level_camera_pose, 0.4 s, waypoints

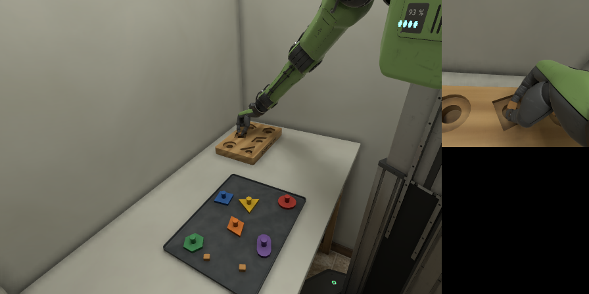R 47 581 1074, -29 94 -17, -52 -1 86, 5, tips 16 33 124, 16 61 125, 7 45 62, -10 43 56. Base. Camera 632, -5 52 85, 100 9 0
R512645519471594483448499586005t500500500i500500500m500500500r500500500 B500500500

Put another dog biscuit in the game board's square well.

R512647519470594485453499588000t501507498i501492497
